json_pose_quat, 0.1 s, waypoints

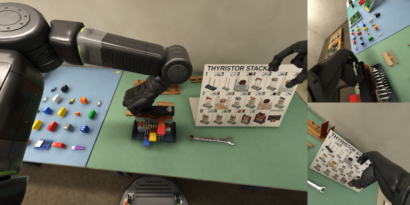R 406 -405 316, 0 0 -100, 100 0 0, 62, tips 15 8 124, 23 85 125, 6 85 126, -10 41 66, -21 39 59. L 359 51 198, 0 0 -100, 7 -100 0, 6, tips 19 -32 106, 18 -61 107, 6 -45 63, -10 -41 57, -22 -42 51. Base. Head 0 48. Camera 104 -3 563, 62 0 -79, 0 -100 0
{"right": {"position": [0.406, -0.405, 0.316], "rotation": [0.000, -0.706, -0.708, -0.001], "gripper": 0.062, "thumb": [0.015, 0.008, 0.124], "index": [0.023, 0.085, 0.125], "middle": [0.006, 0.085, 0.126], "ring": [-0.010, 0.041, 0.066], "little": [-0.021, 0.039, 0.059]}, "left": {"position": [0.359, 0.051, 0.198], "rotation": [0.001, -0.999, -0.033, -0.002], "gripper": 0.006, "thumb": [0.019, -0.032, 0.106], "index": [0.018, -0.061, 0.107], "middle": [0.006, -0.045, 0.063], "ring": [-0.010, -0.041, 0.057], "little": [-0.022, -0.042, 0.051]}, "base": [0.000, 0.000, 0.000], "head": [0.000, 0.837]}

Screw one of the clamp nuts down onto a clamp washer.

{"right": {"position": [0.405, -0.405, 0.317], "rotation": [-0.001, -0.706, -0.708, -0.001], "gripper": 0.063, "index": [0.024, 0.085, 0.125], "middle": [0.007, 0.085, 0.126], "ring": [-0.010, 0.041, 0.065], "little": [-0.021, 0.039, 0.058]}, "left": {"position": [0.358, 0.051, 0.196], "rotation": [0.003, -0.999, -0.034, -0.002], "gripper": 0.009, "thumb": [0.018, -0.030, 0.107], "index": [0.017, -0.063, 0.107], "ring": [-0.009, -0.041, 0.058], "little": [-0.021, -0.042, 0.051]}, "head": [0.002, 0.837]}
